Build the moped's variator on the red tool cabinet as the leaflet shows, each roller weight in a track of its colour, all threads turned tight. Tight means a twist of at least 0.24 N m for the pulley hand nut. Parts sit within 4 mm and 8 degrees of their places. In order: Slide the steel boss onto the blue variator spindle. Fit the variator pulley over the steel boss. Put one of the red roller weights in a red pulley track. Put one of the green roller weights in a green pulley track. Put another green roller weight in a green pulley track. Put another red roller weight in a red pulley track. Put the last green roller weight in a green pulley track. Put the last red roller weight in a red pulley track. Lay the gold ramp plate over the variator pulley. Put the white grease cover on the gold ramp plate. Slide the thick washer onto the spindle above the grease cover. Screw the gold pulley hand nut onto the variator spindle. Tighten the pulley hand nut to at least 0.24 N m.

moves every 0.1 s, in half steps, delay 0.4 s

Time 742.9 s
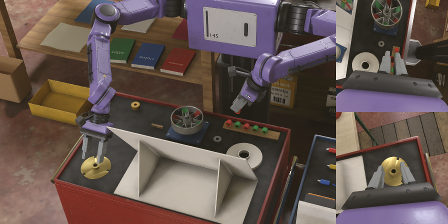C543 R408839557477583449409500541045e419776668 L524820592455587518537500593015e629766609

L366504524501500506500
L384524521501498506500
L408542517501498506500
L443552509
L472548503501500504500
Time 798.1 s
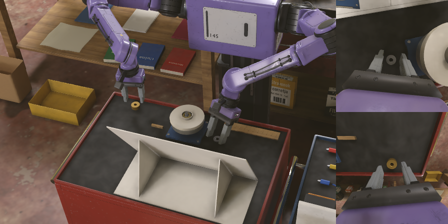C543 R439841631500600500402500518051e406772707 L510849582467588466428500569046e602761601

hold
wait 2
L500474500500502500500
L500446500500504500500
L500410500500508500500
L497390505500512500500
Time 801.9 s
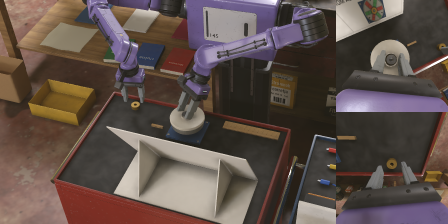C543 R439841631500600500402500518051e406772707 L484829595460588473444500583037e585754604

R502550502 L555442499500488500500
R500540502 L593456499500482500508
R500524502 L623476496500478500500
R502510500 L637492496502476500512e618486527
L643500497502474498500e623494533
R502500500500500502472 L643502497502474498500e624504539
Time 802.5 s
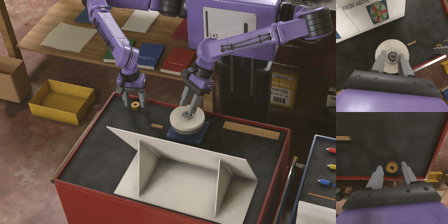C543 R439848631500600500402500518051e406773706 L489822595461588472441500581037e589751606

R500500500 L637502498500476498500
L628500500502478498500
L601500500502482498500
L573500500502486498500
L540500500
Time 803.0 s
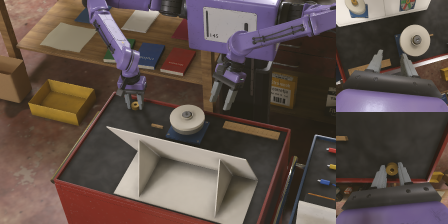C543 R439850631500600500402500518031e406774705 L517820594467588466428499569050e614748611

hold
hold
hold
hold
R505472495500490500500
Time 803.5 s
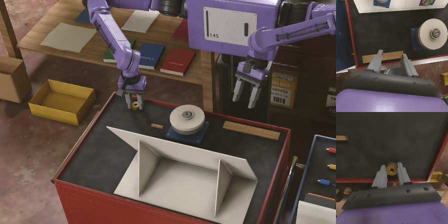C543 R439850631499600500402499518031e406774705 L534820594470588463421499562050e632753619

R513442492500476500500
R520414485500454500500
R527404481500438500500
R538404474500426500500
R549412466500422500500 L502500500
R562428456500420500500
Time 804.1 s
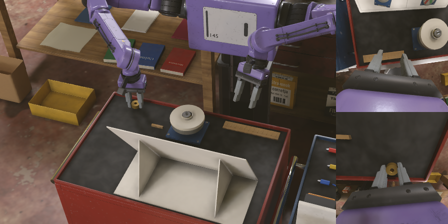C543 R439846630500600500401500513031e406772705 L535820594471588463421500561050e633753619

R573446448500418500500
R582466442500418500500
R587482439500418500500
R589492437500420498500
R589498437500420498500
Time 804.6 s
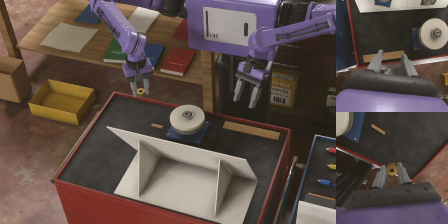C543 R448828624499600500407499464031e410762699 L535820594471588463421500561050e633753619

R589500437500420498500
R589502437498420498500
R587506437498420498500
R583512440498422498500
R569516450498434500500
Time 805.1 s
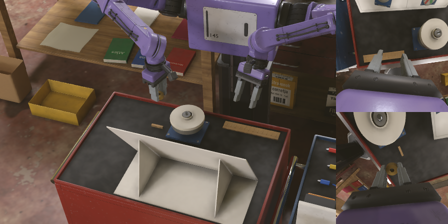C543 R465823612499600500442500418031e419755681 L535820594471588463421500561050e633753619

R553518463498450500500
R531512479498470500500
hold
hold
hold
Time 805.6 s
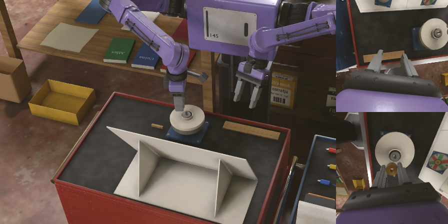C543 R483825600499600500495500400031e432754664 L535820594471588463421500561050e633753619

hold
hold
R500504500
R500508500
R500512500
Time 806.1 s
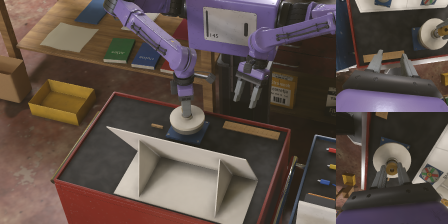C543 R486826597499600499508499400031e435755661 L535820594471588463421500561050e633753619

R500512500500508500500
R500508500500544500500
R500504500500584498500
R500500500500616498500
R500500500500630498500
R500500502500634498500
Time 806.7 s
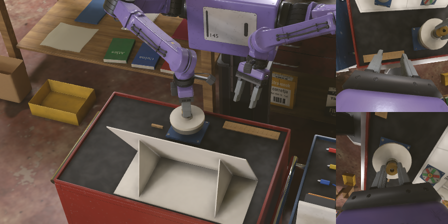C543 R486828597499600499507499400031e434756661 L535820594471588463421500561050e633753619

R500500502500634498500
R500500502500634500500
R500500502500634500500
R500500502500636500500
R500500502500636498500
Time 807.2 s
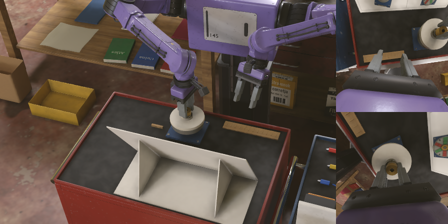C543 R486828597500600499437499422031e434756661 L535820594471588463421500561050e633753619

R500500502500636498500
R500500502500636498500
R500500502500636498500
R500500502500634498500
R502500502500634498500
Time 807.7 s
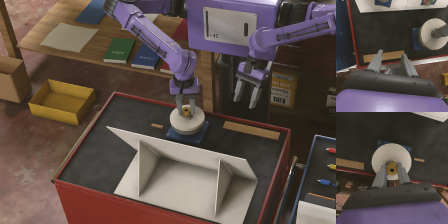C543 R486828597499600499400500508031e434756661 L535820594471588463421500561050e633753619

R502500502500634498500
R502500502500636498500
R500500502500636498500
R500500500500636498500
R500500500500636498500
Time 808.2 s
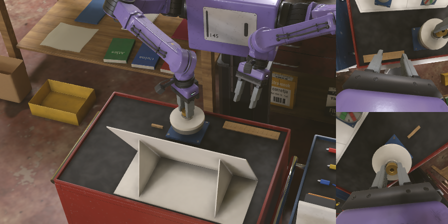C543 R486829597499600499450501587031e434756661 L535820594471588463421500561050e633753619

R500500500500636498500
R500500500500628498500
R500500500500592498500
hold
R500500502500518500500
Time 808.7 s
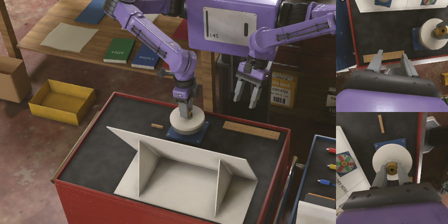C543 R486829597499600499544501590031e434757660 L535820594471588463421500561050e633753619

hold
hold
hold
R500500500500500500510
R500500500500500500509
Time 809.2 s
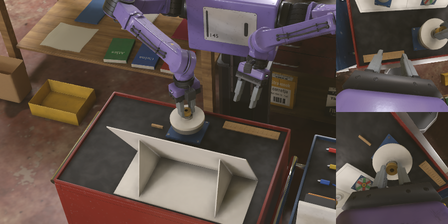C543 R486829597500600499587501550031e434757661 L535820594471588463421500561050e633753619

hold
R500500500
R500500500500476500500
R500500500500432500500
R500500502500390502500
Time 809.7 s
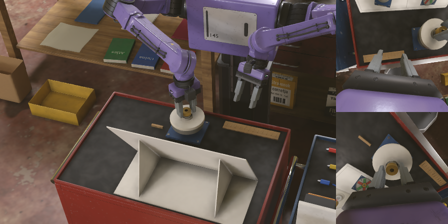C543 R486829597500600499587501549040e434757660 L535820594471588463421500561050e633753619

R500500502500366502500
R500500500500358502500
R500500500500356500500
R500500500500354500500
R500500500500354500500
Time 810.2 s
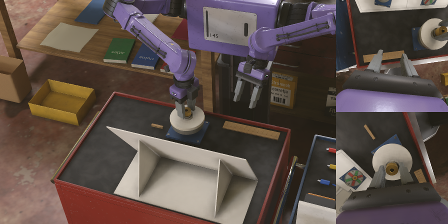C543 R486829597500600499561501579040e434757660 L535820594471588463421500561050e633753619

R500498500500354502500
R500498500500356502500
R500498500500356502500
R500500500500356500500
R500500500500354500500
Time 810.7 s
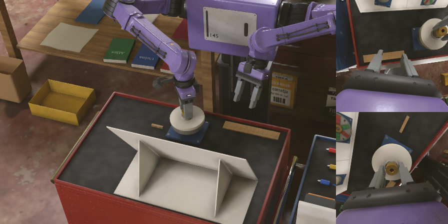C543 R486829597500600499463501593040e434757660 L535820594471588463421500561050e633753619

R500500500500354500500
R500500500500354500500
R500500500500356500500
R500498500500356500500
R500498500500356500500
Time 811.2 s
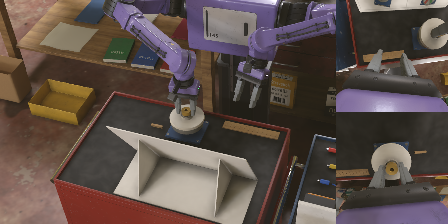C543 R486829597500600500401500515040e434757660 L535820594471588463421500561050e633753619

R500498500500354502500
R500500500500354502500
R500500500500354502500
R500500502500356500500
R500500502500356500500
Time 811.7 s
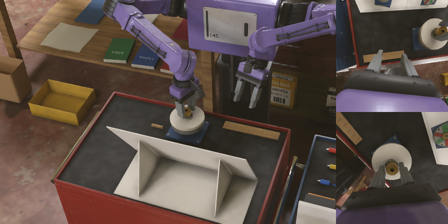C543 R486828597500600500437500422040e434757660 L535820594471588463421500561050e633753619

R500500500500356500500
R500500500500354500500
R500500500500354502500
R500498500500354502500
R500498500500356502500
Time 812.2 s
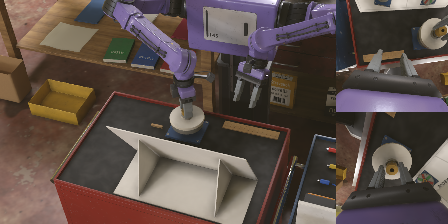C543 R486828597500600499536499407040e434757660 L535820594471588463421500561050e633753619

R500498500500380502500
R500500500500424500500
hold
hold
R500500500500498500488
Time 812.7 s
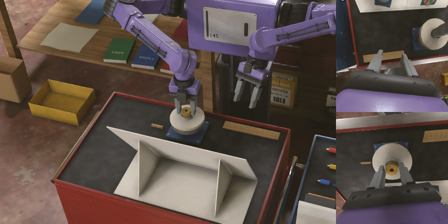C543 R486828597500600499599500484040e434757660 L535820594471588463421500561050e633753619

hold
hold
hold
hold
hold
R500500502500526500500
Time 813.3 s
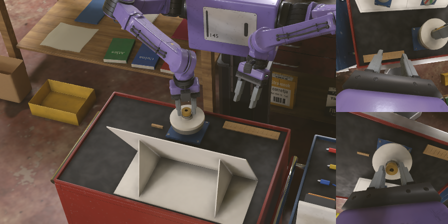C543 R486828597500600499600500507040e434757660 L535820594471588463421500561050e633753619

R500500502500570500500
R500500502500610500500
R500500502500634498500
R500500502500642498500e502496500
R500500502500644498500
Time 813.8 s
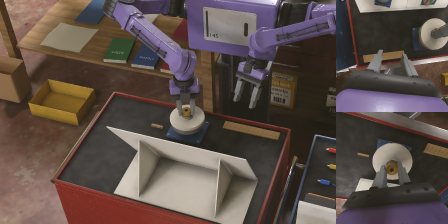C543 R486828597500600499600500504031e434757660 L535820594471588463421500561050e633753619

R500500500500644498500
R500500500500644498500
R500500500500646498500
R500500500500646498500
R500500500500630498500
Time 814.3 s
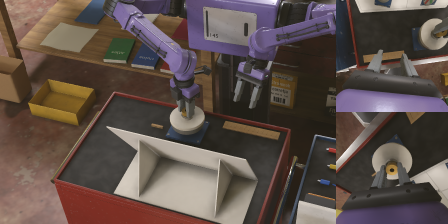C543 R486828597499600499558500419031e434757660 L535820594471588463421500561050e633753619

R500500500498600500500
R500500500498572500500
R500500500500554500500
R500500502500550500500
R500500502500548500500
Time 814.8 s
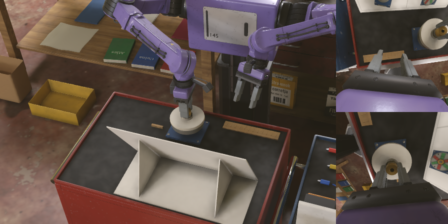C543 R486829597500600500463500407031e434757660 L535820594471588463421500561050e633753619

R500500502500564500500
R500500502500594500500
R500500502500622500500
R500500500500638498500
R500500500500642498500
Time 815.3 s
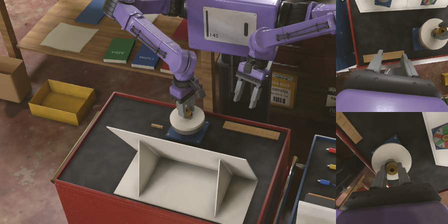C543 R486829597500600499429499430031e434757660 L535820594471588463421500561050e633753619

R500500500500644498500e502496502
R500500500500644500500
R500500500500646500500
R500500500500646500500
R500500500500646500500
